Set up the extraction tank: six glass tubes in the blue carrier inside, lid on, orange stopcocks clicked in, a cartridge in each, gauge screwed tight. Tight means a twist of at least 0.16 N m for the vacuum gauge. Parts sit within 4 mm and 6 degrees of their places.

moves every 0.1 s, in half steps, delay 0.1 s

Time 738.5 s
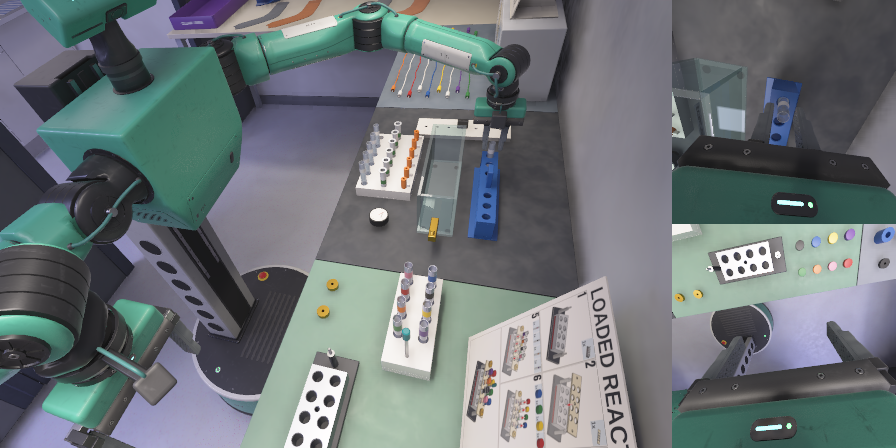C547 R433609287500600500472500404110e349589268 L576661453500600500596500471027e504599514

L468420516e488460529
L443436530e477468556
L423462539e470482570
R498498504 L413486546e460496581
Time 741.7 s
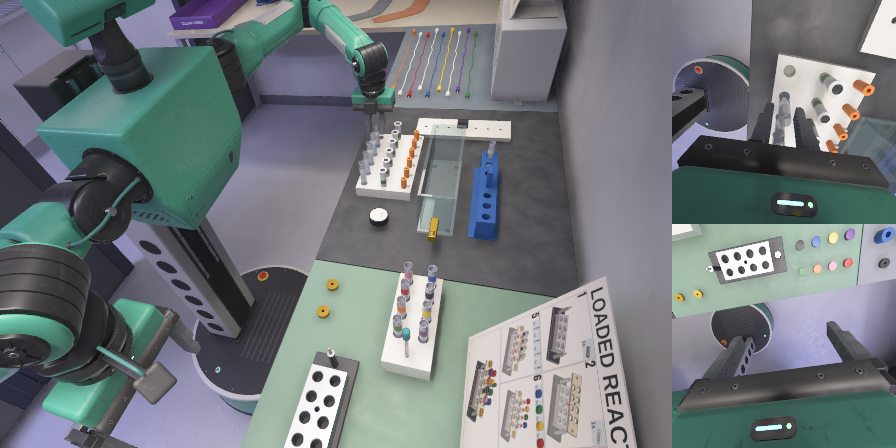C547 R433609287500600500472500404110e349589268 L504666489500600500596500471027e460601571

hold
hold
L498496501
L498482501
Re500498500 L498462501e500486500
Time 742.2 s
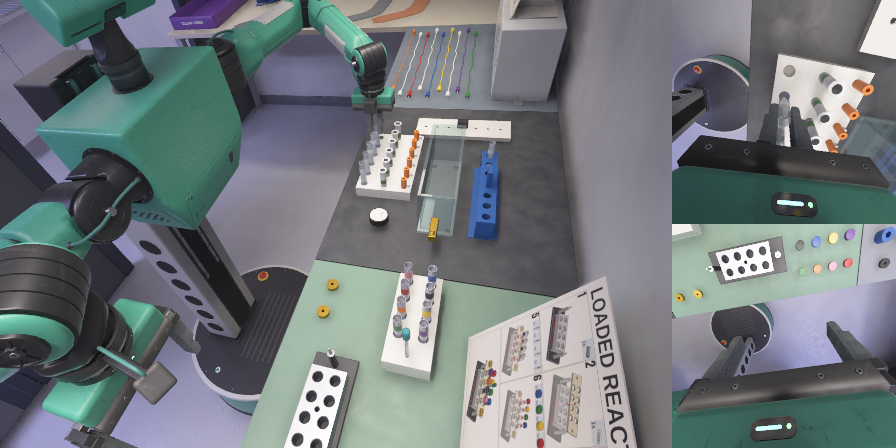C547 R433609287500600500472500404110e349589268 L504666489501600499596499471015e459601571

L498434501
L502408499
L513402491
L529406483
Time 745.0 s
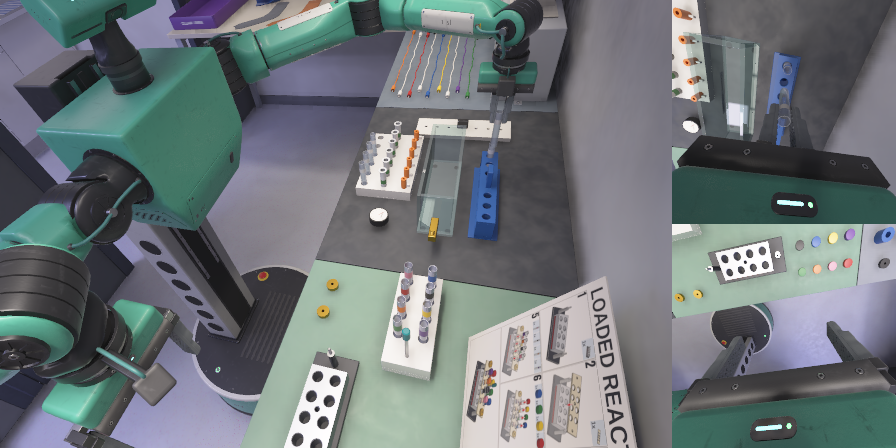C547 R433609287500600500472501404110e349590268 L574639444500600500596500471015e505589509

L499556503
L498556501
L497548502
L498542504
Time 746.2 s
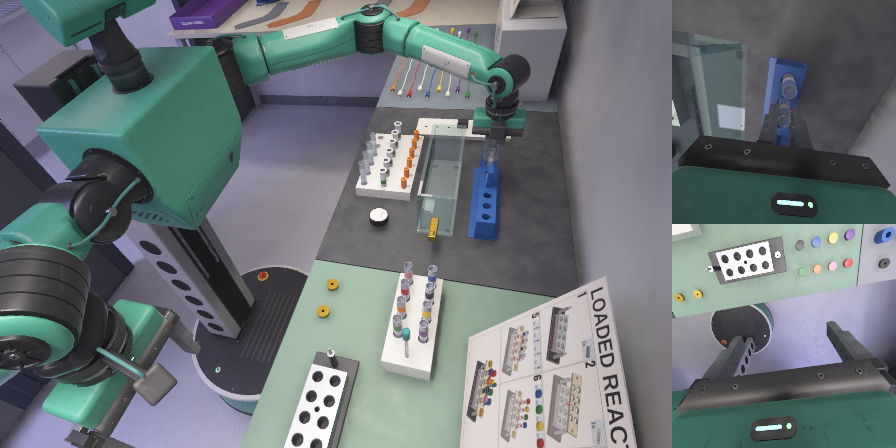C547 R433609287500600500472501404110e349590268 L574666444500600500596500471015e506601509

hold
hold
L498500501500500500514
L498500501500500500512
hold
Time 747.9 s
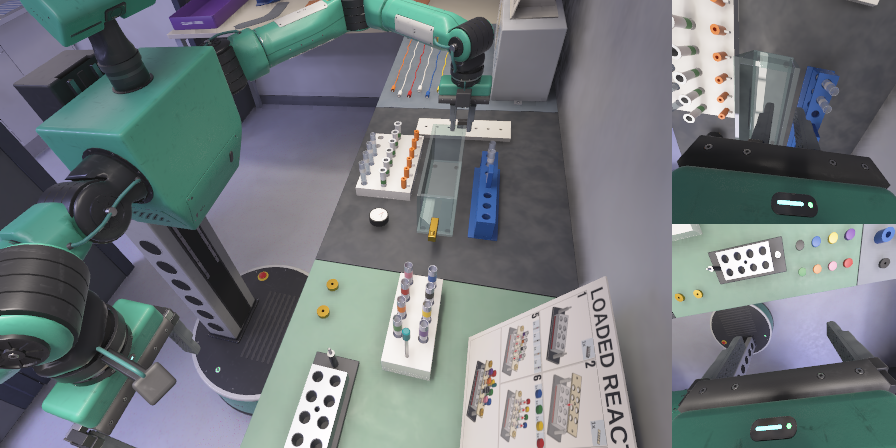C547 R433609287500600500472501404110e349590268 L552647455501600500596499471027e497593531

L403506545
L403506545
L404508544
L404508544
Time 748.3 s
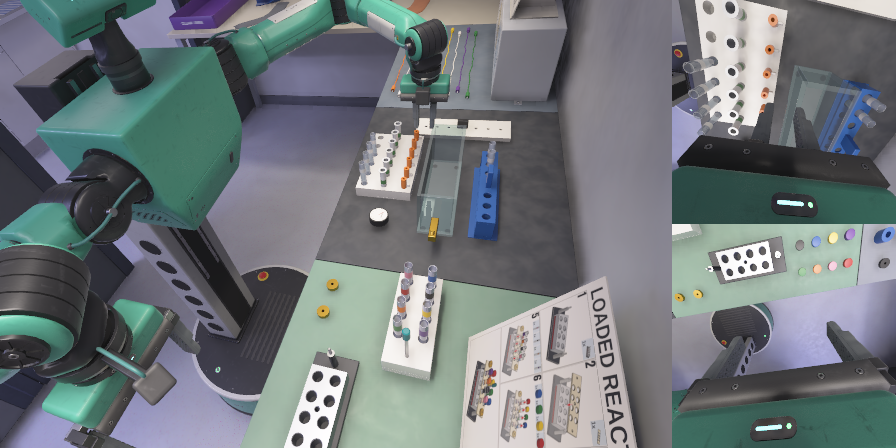C547 R433609287500600500472501404110e349589268 L529649465501600500596499471027e484594550

L404508544
L406512543
L410518542
L428524533500498500500e452504539
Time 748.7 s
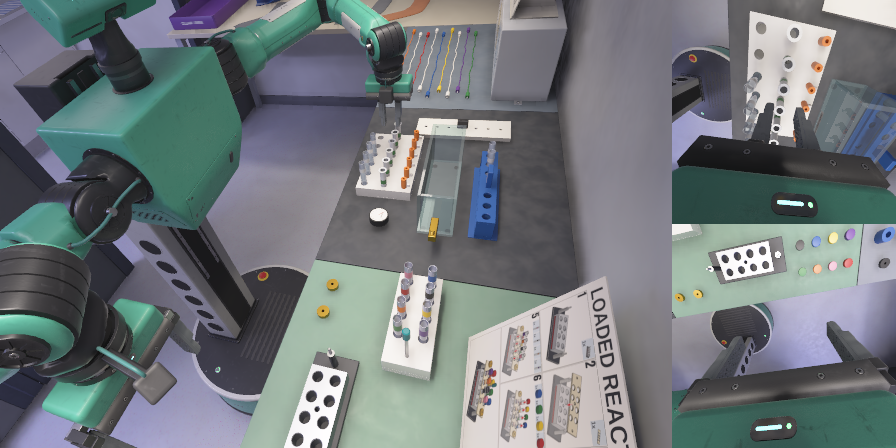C547 R433609287500600500472501404110e349589268 L511650474501600500596499471027e474596560

L457528519e474506519
L481522508e492510506
L493512504e497500502
Le500496500
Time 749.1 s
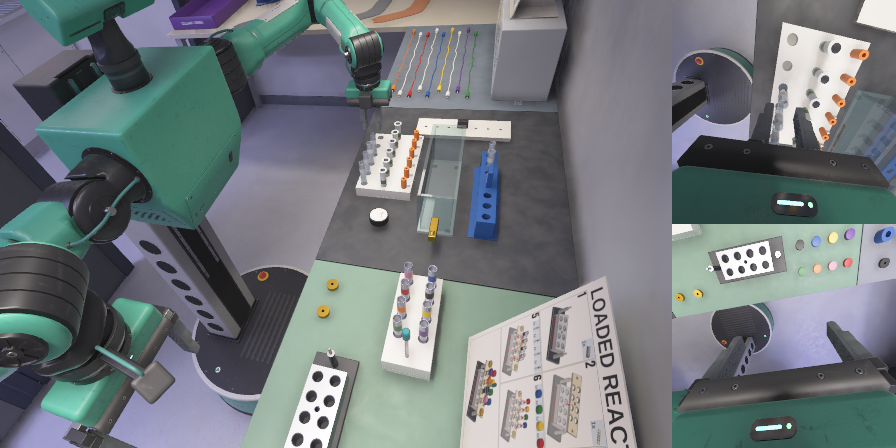C547 R433609287500600500472500404110e349589268 L501656478501600500596499472027e467597566

hold
hold
L498512501
L498524501500502500500
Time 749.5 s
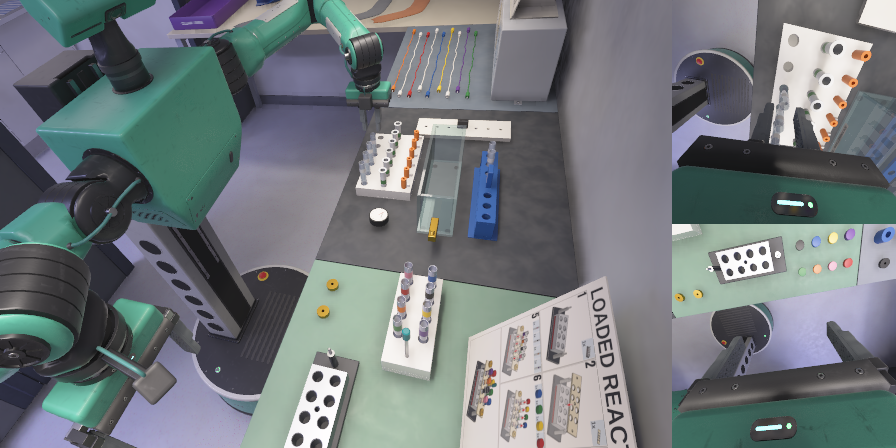C547 R433609287500600500472500404110e349589268 L501656479501600500596499472027e467597566

L498534501
L498538501
L498532501
L498520501
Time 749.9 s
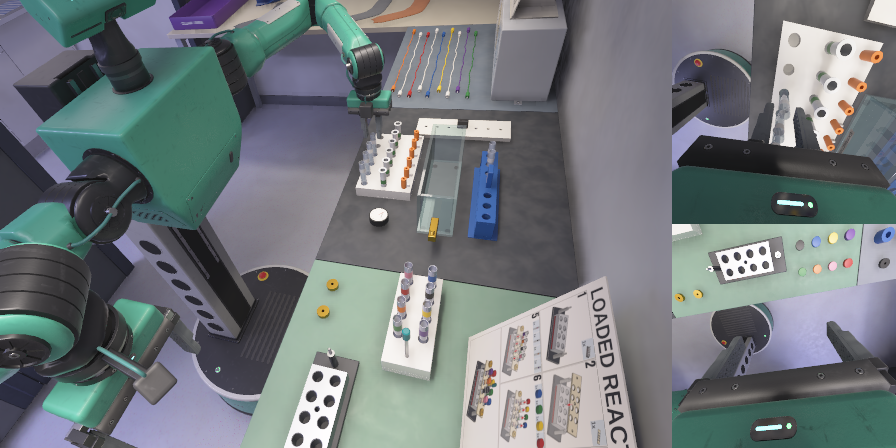C547 R433609287500600500472500404110e349589268 L501664479500600500596500471027e467599566

hold
L498500501
L498498501500500500484
hold
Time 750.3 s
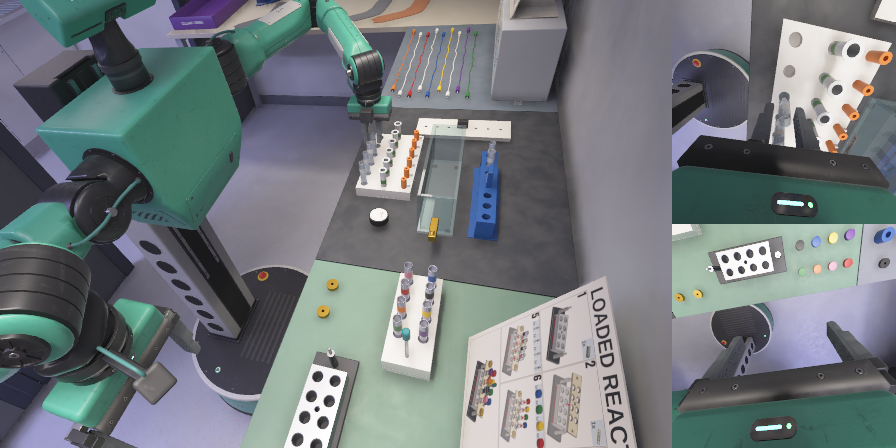C547 R433609287500600500472500404110e349589268 L501666479501600500596499471027e467600566

hold
hold
L498496501
L498482501
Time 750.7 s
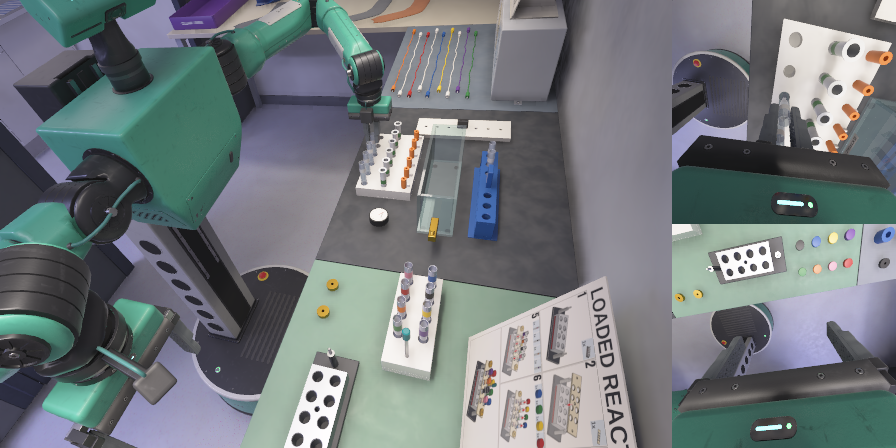C547 R433609287500600500472500404110e349589268 L501666479500600500596500471015e467600565

L498462501
L498434501
L500410500
L514400493
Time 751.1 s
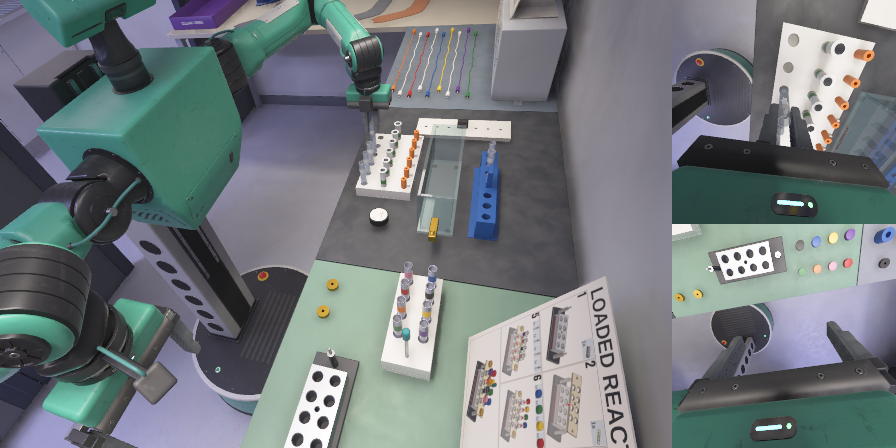C547 R433609287500600500472500404110e349589268 L501655479501600500596499471015e467598566

L531406482
L554428469e549468458
L574450456e560468446
L585468451e565478435
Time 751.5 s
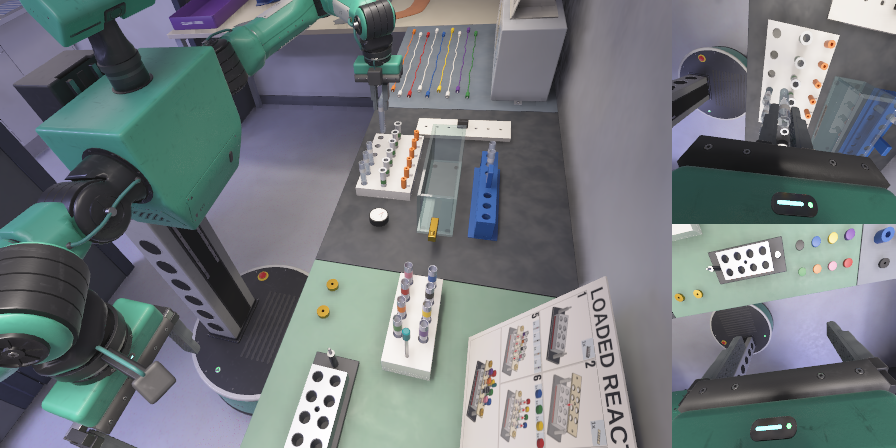C547 R433609287500600500472500404110e349589268 L510637473500600500596500471015e473592561

L588480449e561480433
L590484448
L589484446
L589484446
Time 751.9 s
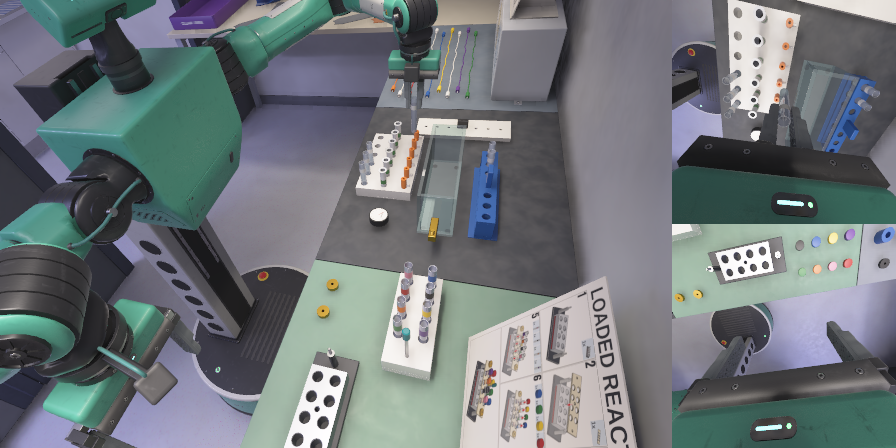C547 R433609287500600500472500404110e349589268 L530632461499600500596501471015e486587546

L590484448
L590484448
L590486448
L591486449e536488409
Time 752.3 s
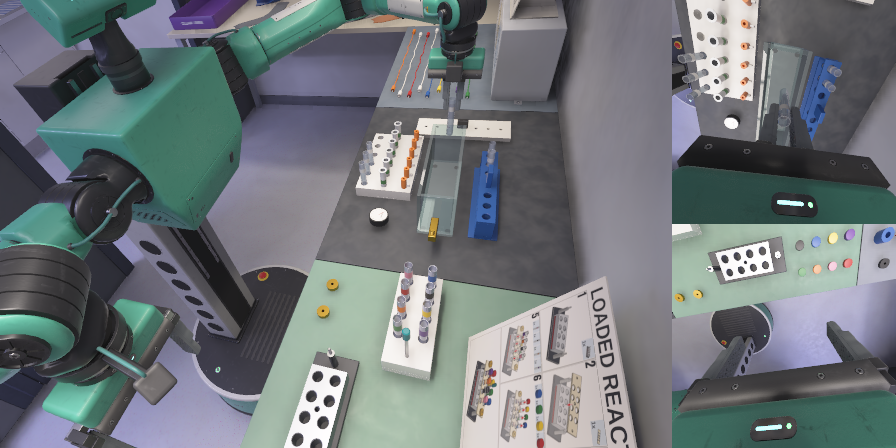C547 R433609287500600500472500404110e349589268 L550629449499600500596501471015e497585529

L588492452e534492403
L575514458e526506416
L557538467e520516432
L533544485
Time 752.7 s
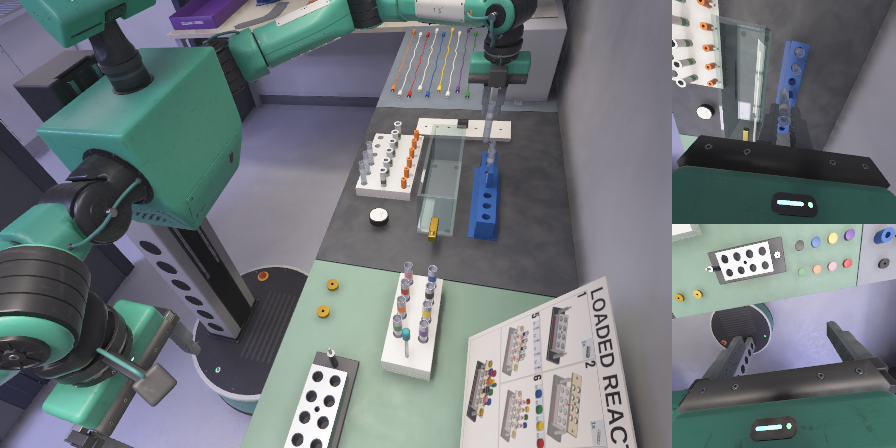C547 R433609287500600500472501404110e349590268 L568630438500600500596500471015e505584509

L513538498
L502522503
hold
hold
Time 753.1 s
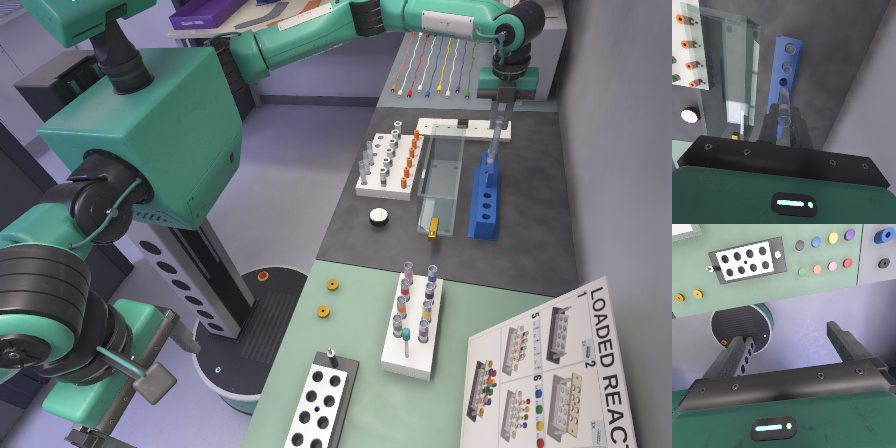C547 R433609287500600500472500404110e349590268 L571637436500600500596500471015e506587504

hold
hold
L498500504
hold
L498500504
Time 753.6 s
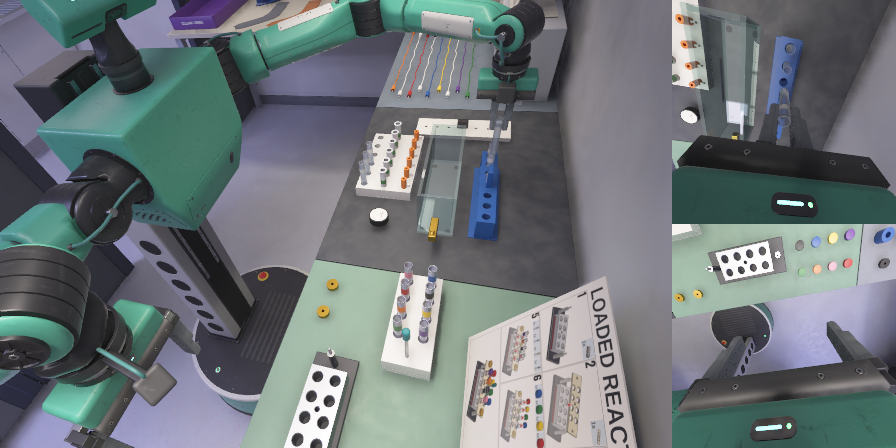C547 R433609287500600500472501404110e349590268 L571637436501600500596500471015e506588504

hold
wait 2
L498516504
L499536503
L499554503498500501500
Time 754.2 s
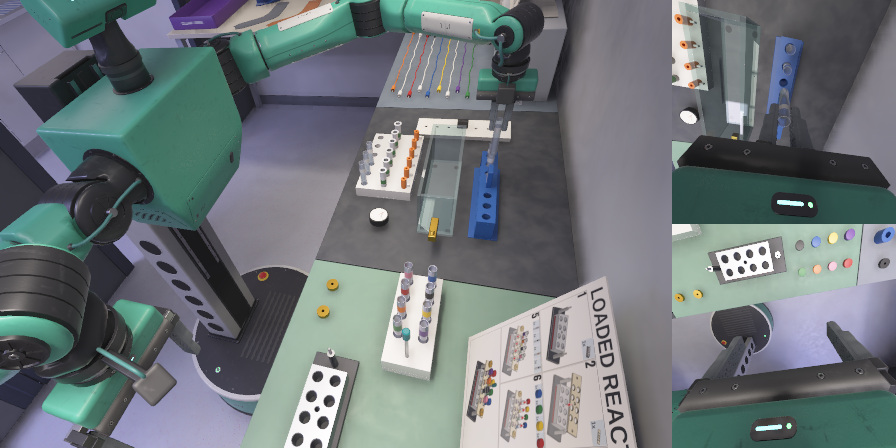C547 R433609287500600500472501404110e349590268 L571638437501600500596500471015e506588504

L498564501
L497560502
L497550502
L498542501
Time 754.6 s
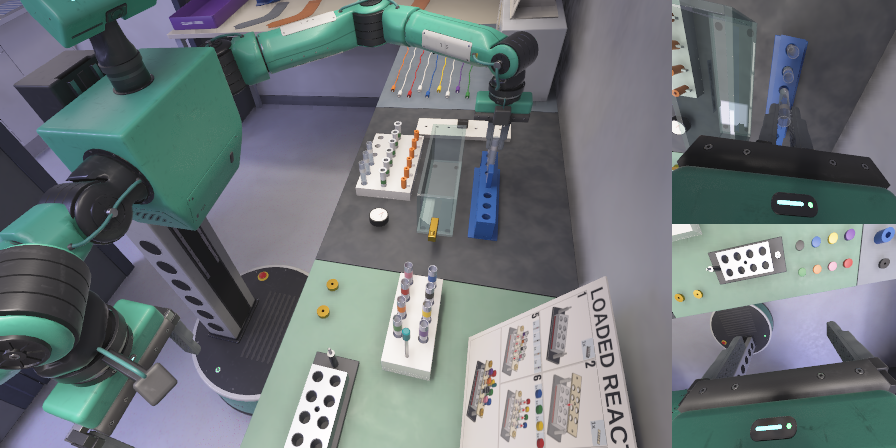C547 R433609287500600500472501404110e349590268 L571652436500600500596500471015e507595505

L498542501
L498540501
L498538504
L498528504
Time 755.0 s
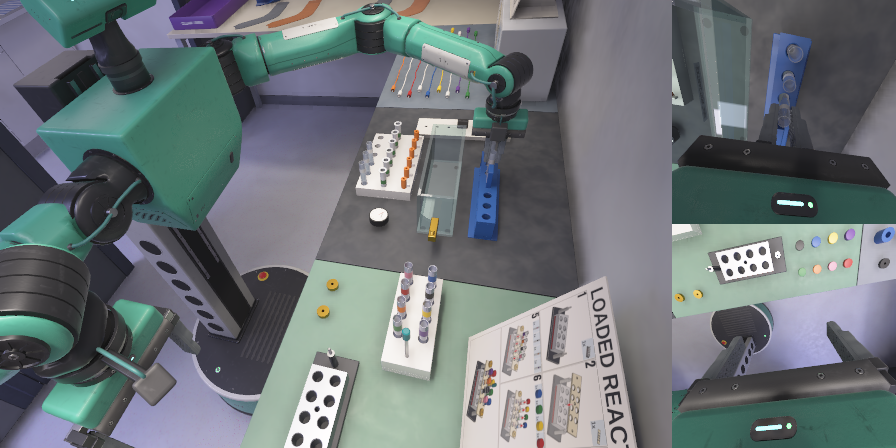C547 R433609287500600500472501404110e349590268 L571663436500600500596500471015e507601505

L499520503
hold
hold
hold
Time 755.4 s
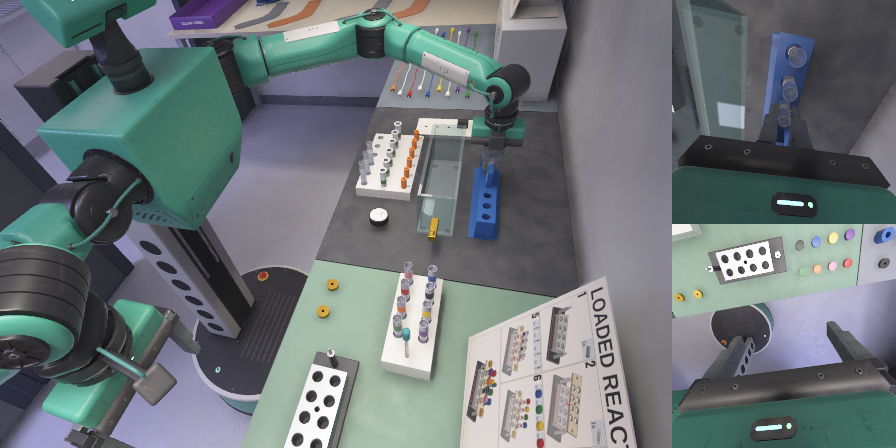C547 R433609287500600500472501404110e349590268 L571666436500600499596500471015e507602505

hold
hold
hold
L498498501
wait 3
L497498502500500500515
L497498502500500500512
hold
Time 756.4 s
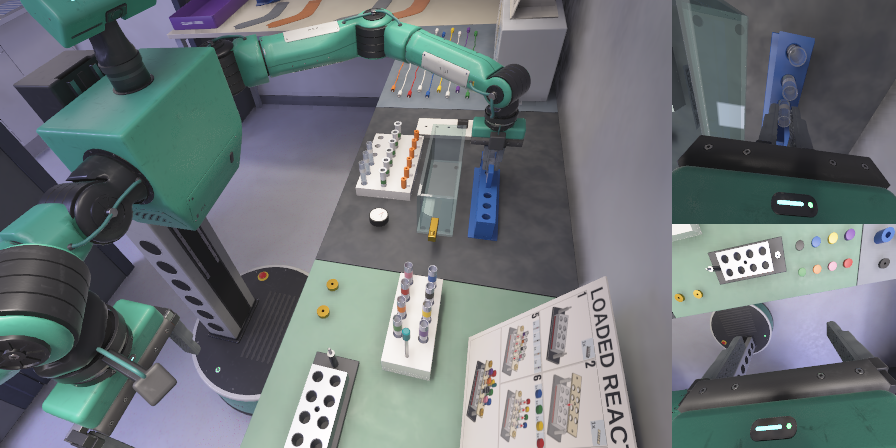C547 R433609287500600500472501404110e349590268 L571666436500600500596500471023e507602505

L499498503
L499490503
L498476501
L493452504
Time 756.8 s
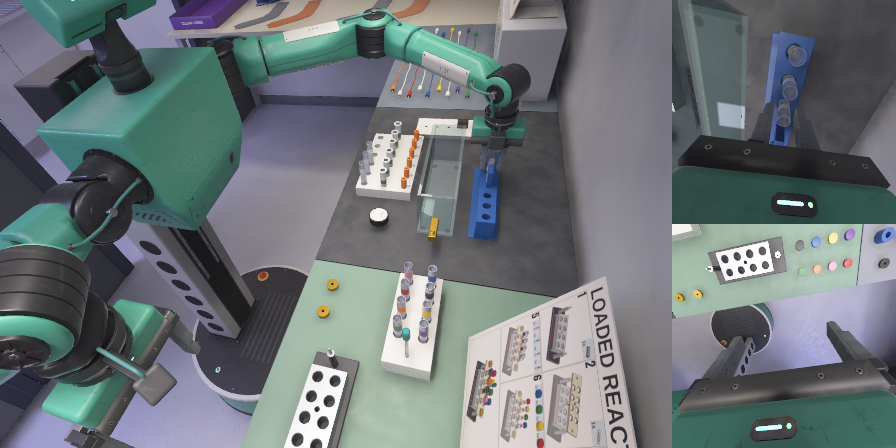C547 R433609287500600500472501404110e349590268 L571666436500600500596500471027e507602504

L487426509
L468420516
L443436526
L423462536e478476568
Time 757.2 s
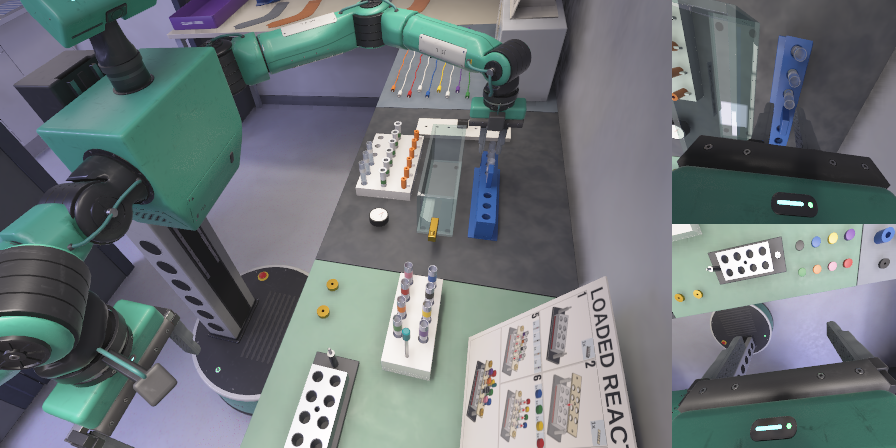C547 R433609287500600501472501404110e349590268 L568652438500600500596500471027e506595509

L410486542
L406500543
L405506541
L403506542
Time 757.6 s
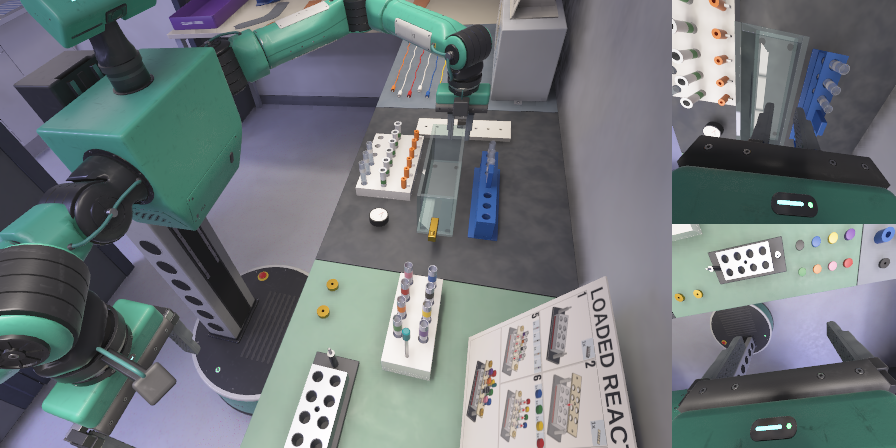C547 R433609287500600500472501404110e349589268 L550647446501600499596499471027e499592526

L404506544
L404506544
L403508542e459502558
L403508542e456502557
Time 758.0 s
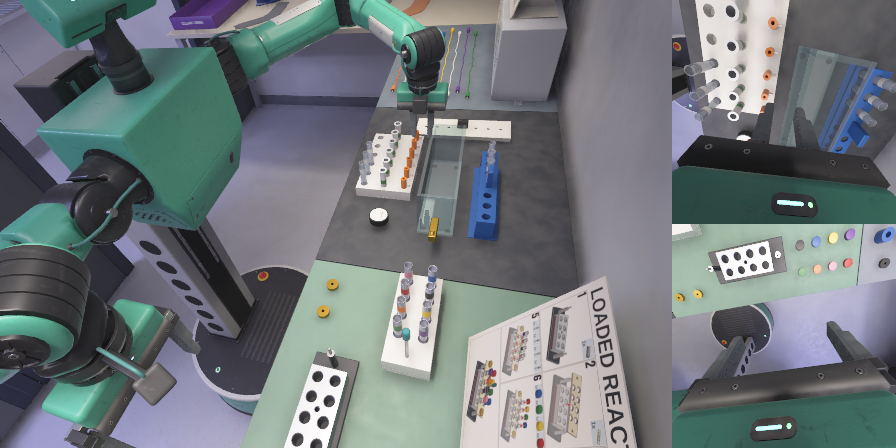C547 R433609287500600501472501404110e349589268 L529648455501600499596499471027e491594541

L403506542e456508553
L407512540e455508551
L411520540
L430524532
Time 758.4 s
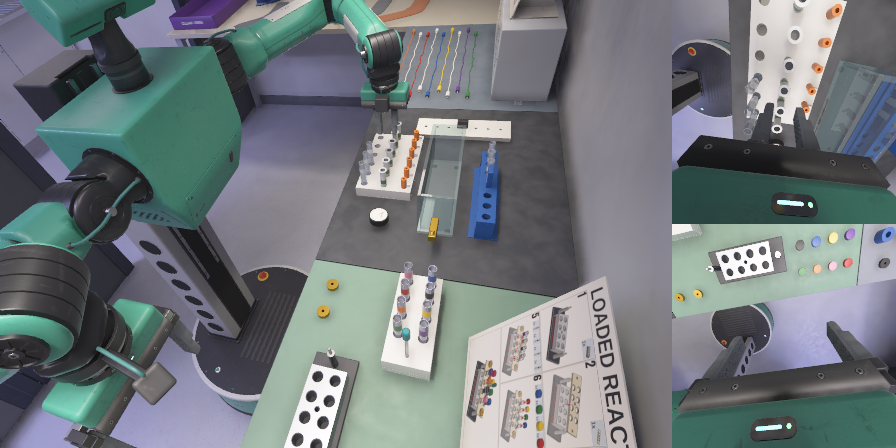C547 R433609287500600500472501404110e349589268 L508650464501600499596499471027e480594554

L459528518
L481524508500500500500
hold
hold
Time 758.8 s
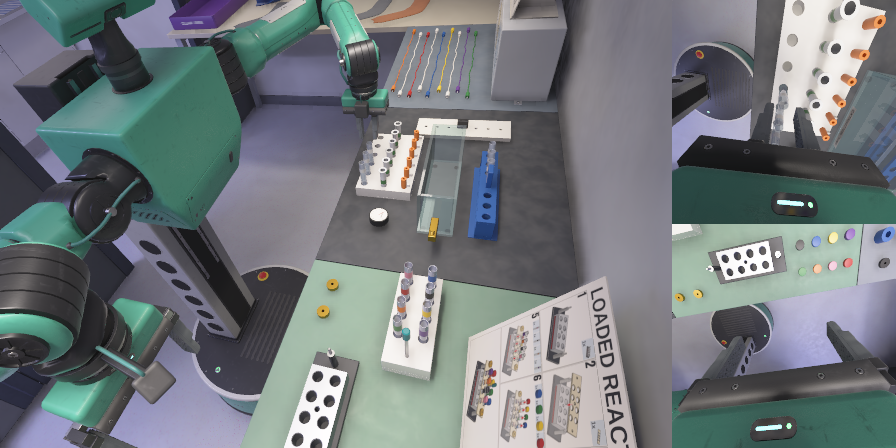C547 R433609287500600500472500404110e349589268 L498656469501600499596499471027e475597560

hold
L498512501
L498526501
L498534501
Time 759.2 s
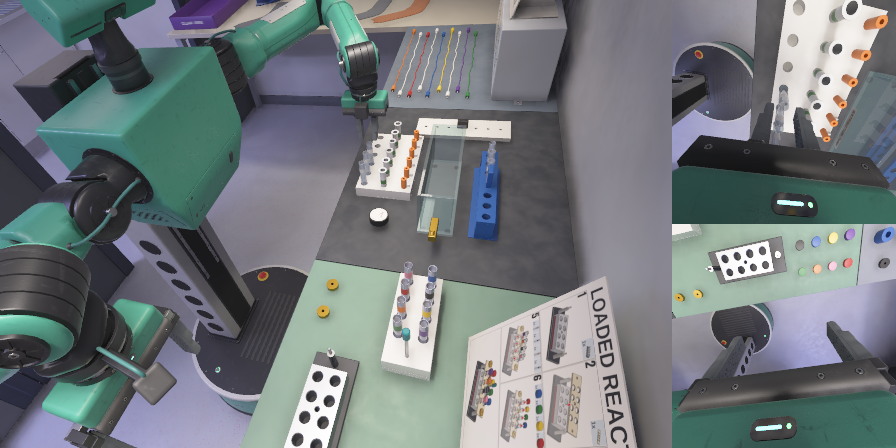C547 R433609287500600500472500404110e349589268 L498658469500600499596499471027e475598560

L498536501
L498532501500498500500
L498520501
L498508501
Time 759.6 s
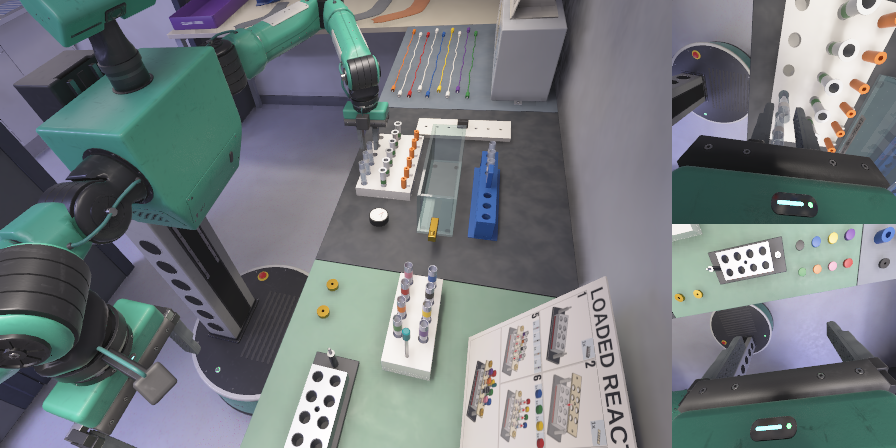C547 R433609287500600500472500404110e349589268 L498665469500600499596500472027e475600559

L498502501
hold
L498498501500500500484
hold
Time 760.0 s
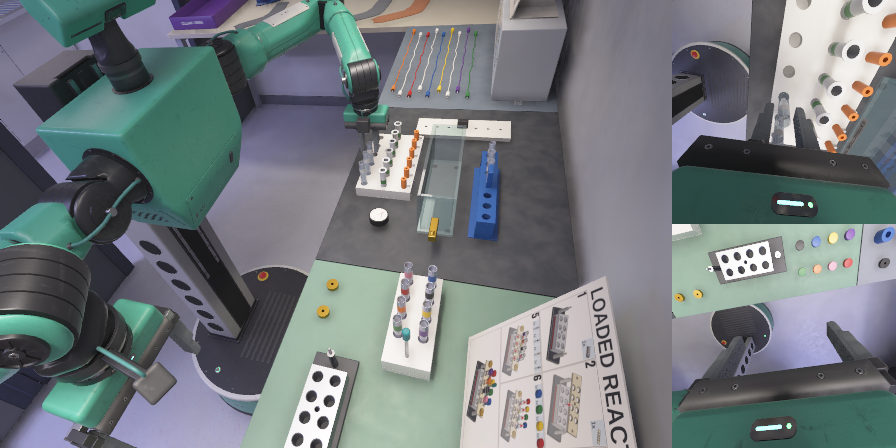C547 R433609287500600500472500404110e349589268 L498666469500600499596500472025e475601559

L498498501
hold
L498496501
L498484501
L498466501
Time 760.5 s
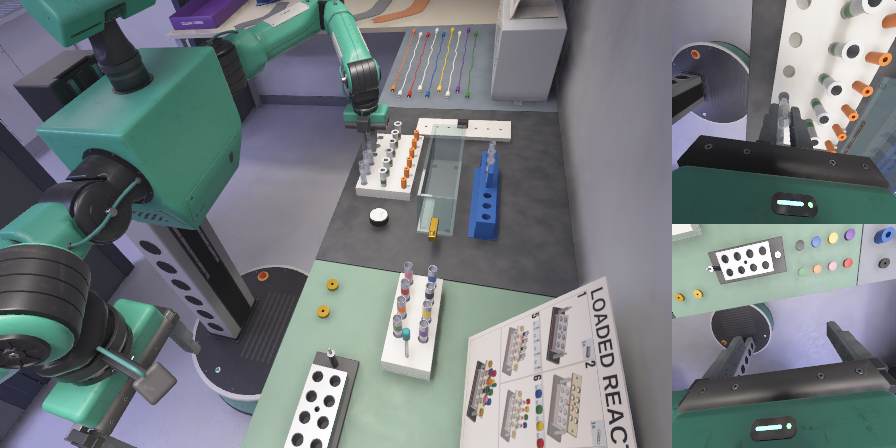C547 R433609287500600500472500404110e349589268 L498666468500600499596500472015e475600559

L498440501e498474501
L498418501
L507406496
L520408487
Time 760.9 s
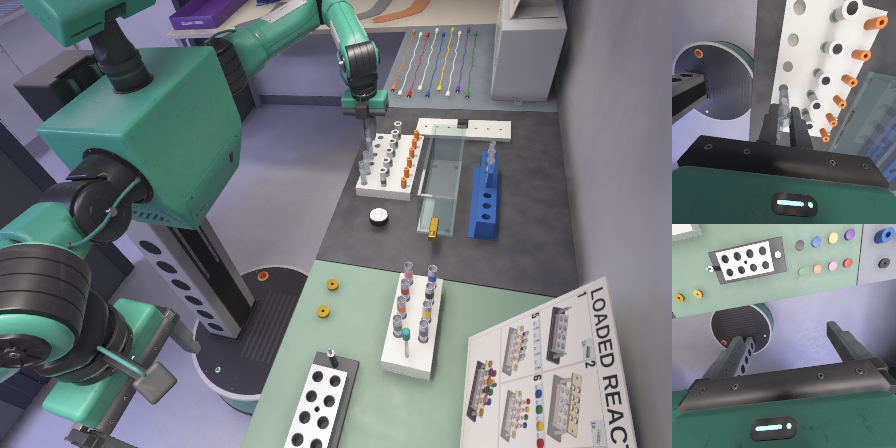C547 R433609287500600500472500404110e349589268 L498654468501600499596499472015e475596559

L541424471
L560444456e548468446
L570464446
L575478443
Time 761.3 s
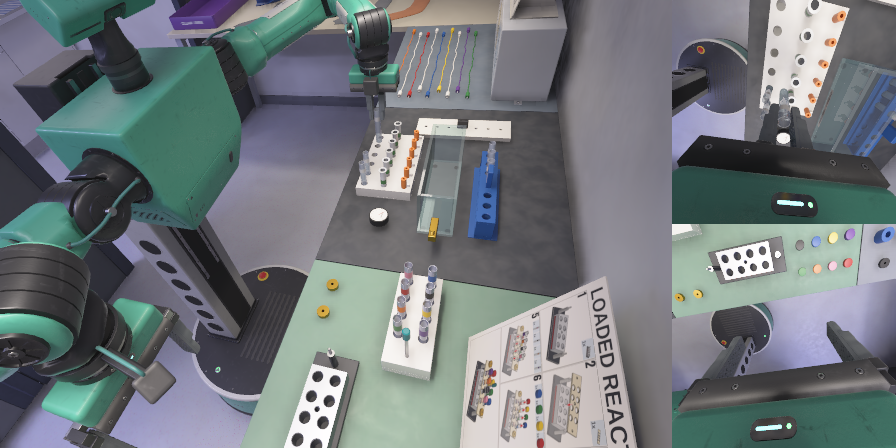C547 R433609287500600500472500404110e349589268 L507637462500600500596500472015e482589552

L575484443
L578486444
L578486444e542486429
L578486444
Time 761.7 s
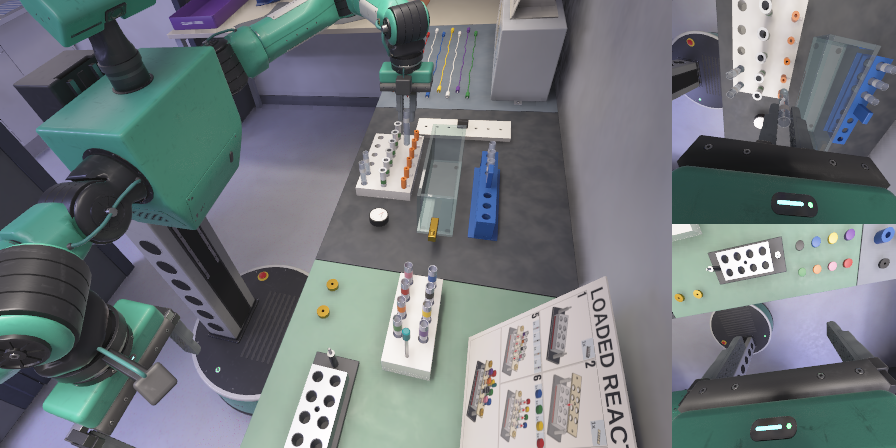C547 R433609287500600500472500404110e349589268 L524633449499600500596500472015e493587537

L577486442
L578486444
L580486443
L580486443
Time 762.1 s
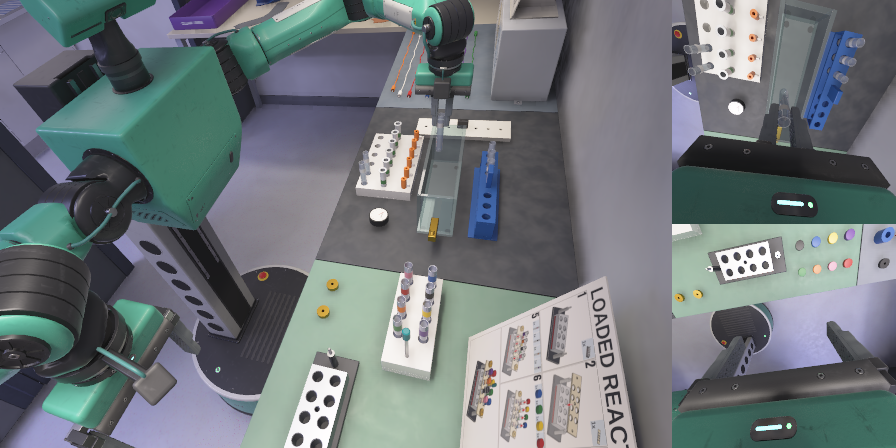C547 R433609287500600500472500404110e349589268 L541629435499600500596501472015e501584520

L578490444
L575496446
L562518456
L547542469
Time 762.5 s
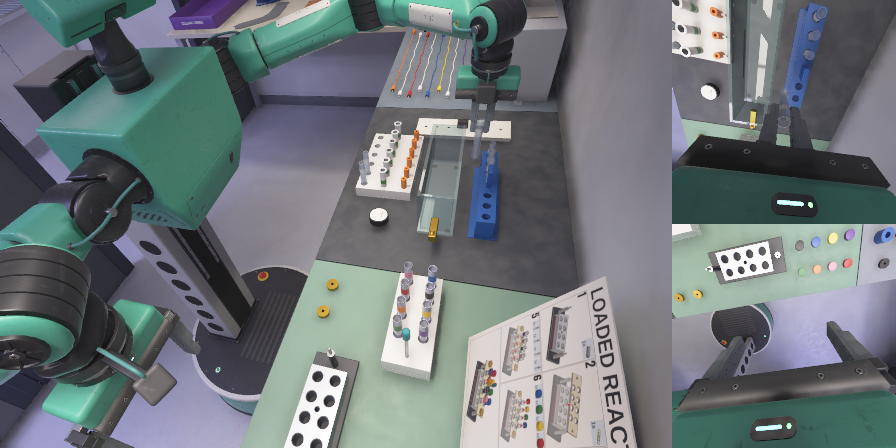C547 R433609287500600500472500404110e349590268 L559627422499600500596501472015e506583499

L526546485
L509536499
L501520504
hold
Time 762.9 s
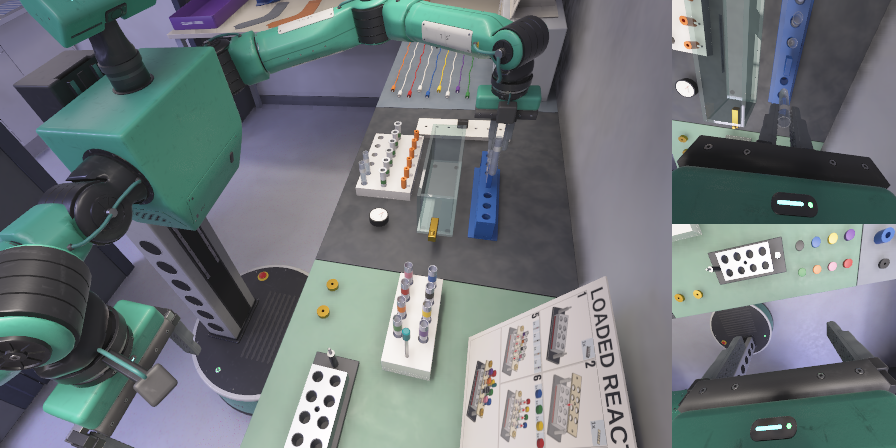C547 R433609287500600500472500404110e349589268 L566636417500600500596500472015e508587491

hold
hold
hold
hold
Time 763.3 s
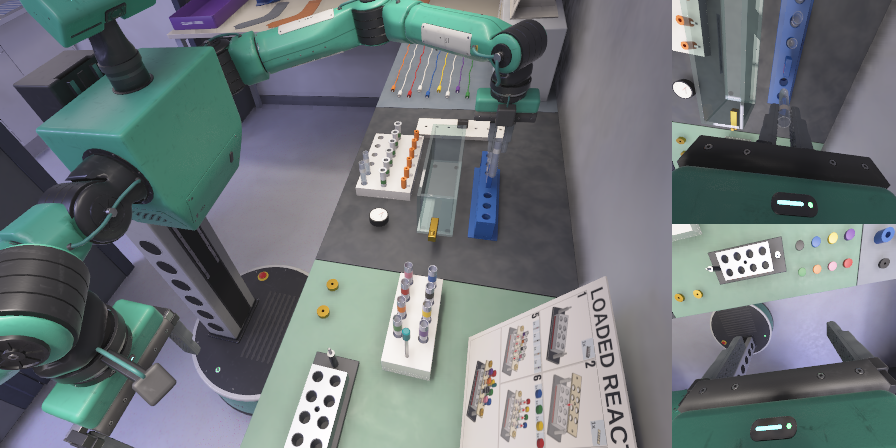C547 R433609287500600500472501404110e349590268 L566637417500600500596500472015e508588492

hold
L498500504
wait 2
L499498503
L499500503
L497516502500502500500
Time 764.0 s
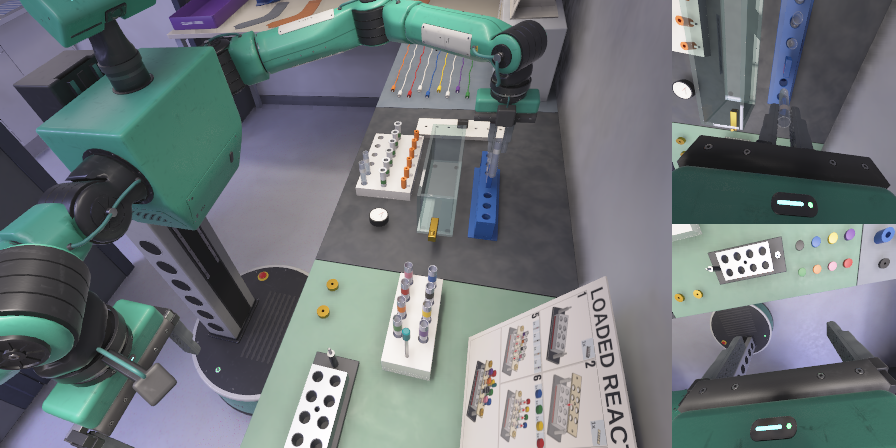C547 R433609287500600500472501404110e349590268 L566637417500600500596500472015e508588492

L497534502
L499552503
L499564503e504526495
L497560502
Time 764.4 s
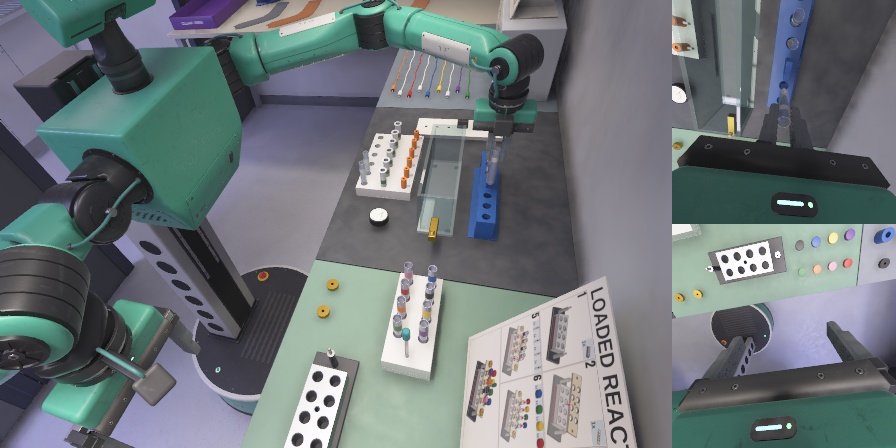C547 R433609287500600500472501404110e349589268 L566646417500600500596500471015e508593492

L497548502
L498542501
L499544503
L499542503
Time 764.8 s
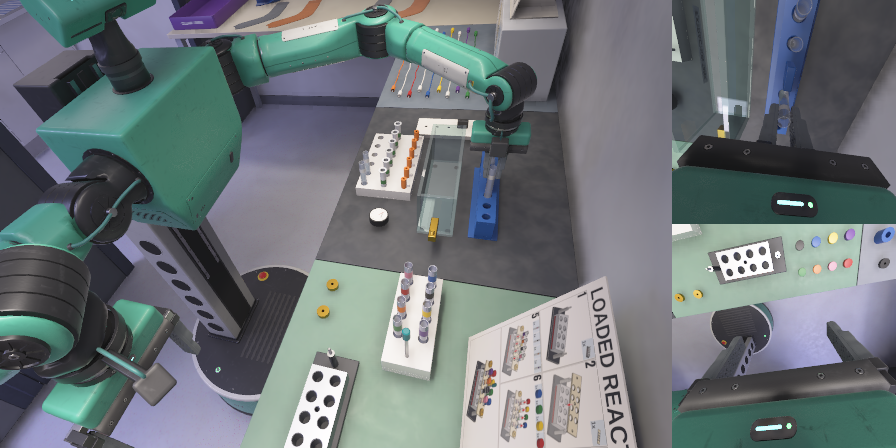C547 R433609287500600500472501404110e349590268 L566657417500600500596500471015e509597492

L497538502
L498526501
L498518501
hold
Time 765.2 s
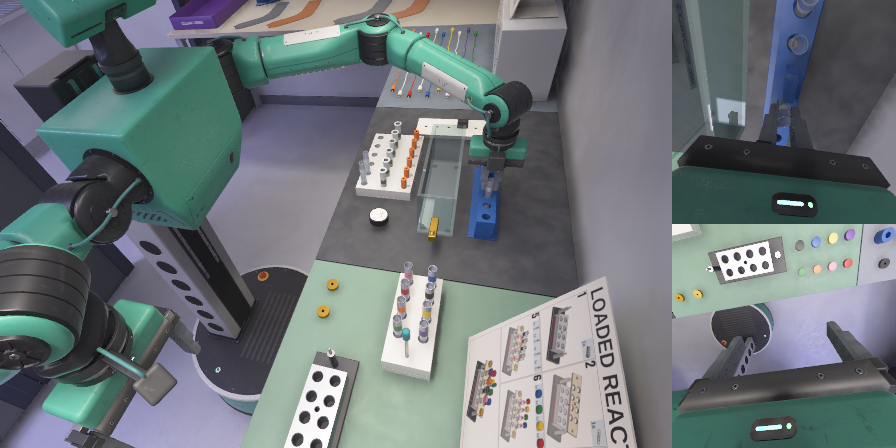C547 R433609287500600500472501404110e349590268 L566665417500600500596500471015e509601492

hold
hold
L498498504
L498498504500500500515
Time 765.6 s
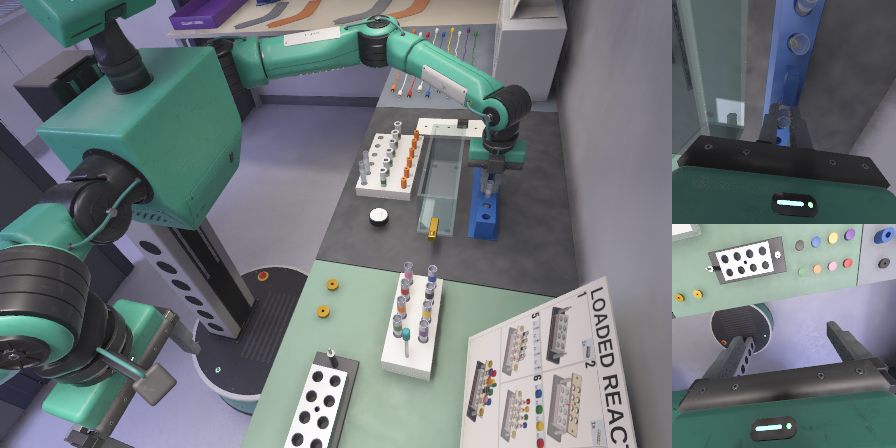C547 R433609287500600500472501404110e349590268 L566666417500600500596500471015e509602492

L499498503500500500512
hold
hold
L497496502
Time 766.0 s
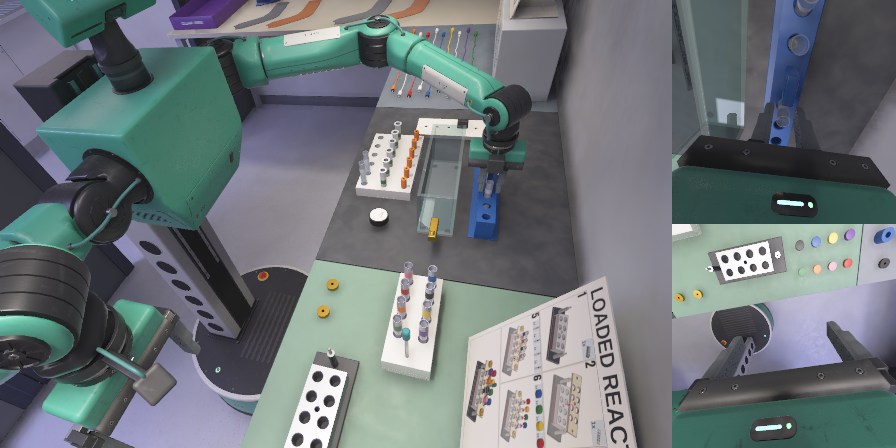C547 R433609287500600500472501404110e349590268 L566666417500600500596500471027e509602492

L497482502
L498464504
L493436507
L480418513
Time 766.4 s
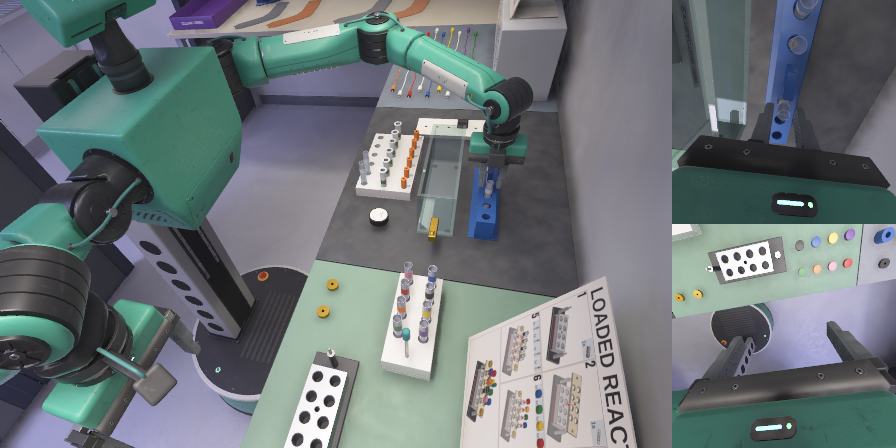C547 R433609287500600500472501404110e349590268 L565661417500600500596500471027e509600492

L456426527
L434448541
L420474550
L411496554
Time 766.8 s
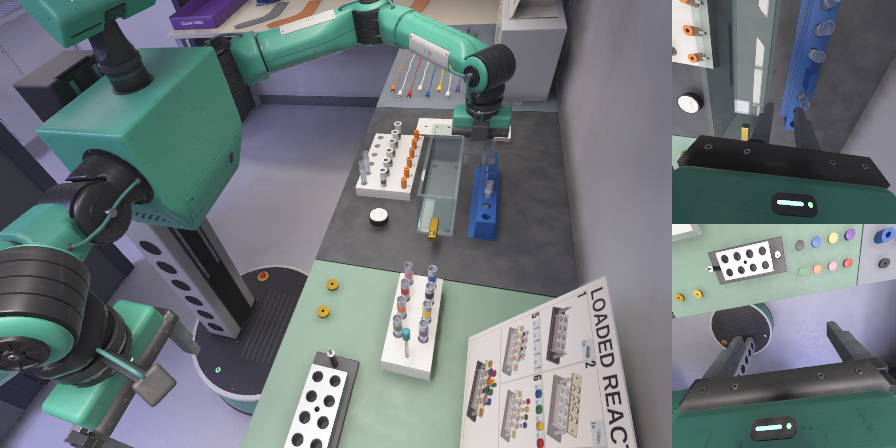C547 R433609287500600501472501404110e349590268 L555647424501600500596499471027e507592503

L407506554e477498578
L408506553e473496575
L408506553
L408508553
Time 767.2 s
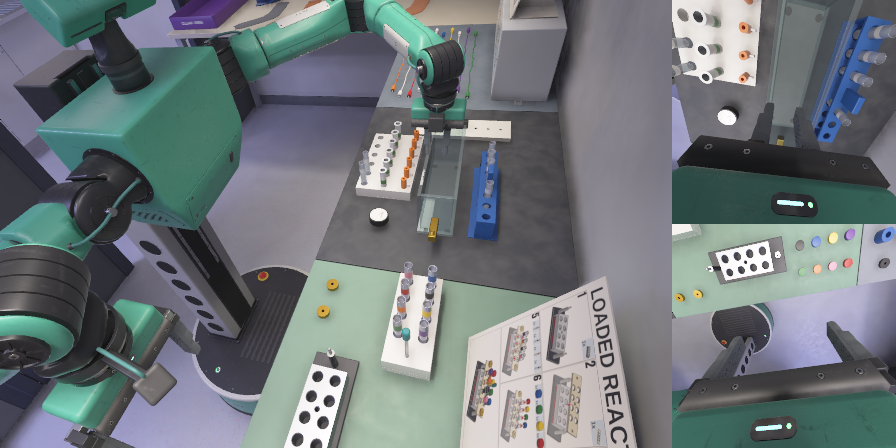C547 R433609287500600501472501404110e349590268 L535648435501600500596499471027e501591521

L407508554
L407508554
L409508555
L409508555e459500561
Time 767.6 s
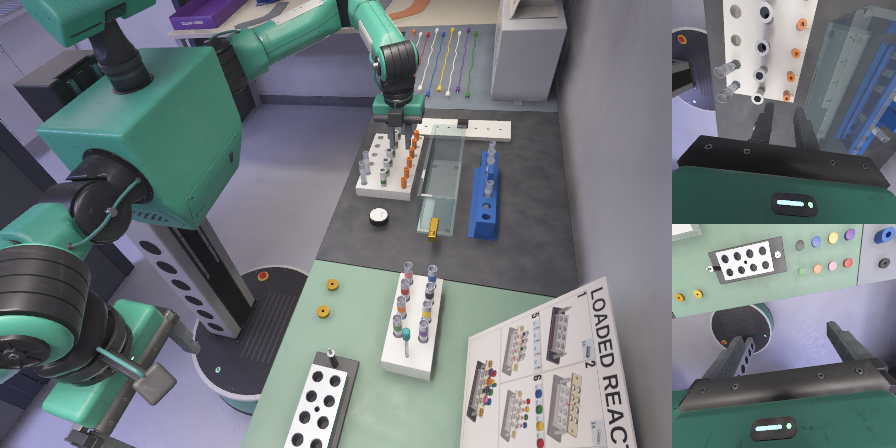C547 R433609287500600501472501404110e349589268 L512650449501600500596499471027e492593540

L412514551
L420522546
L444528532
L472528516
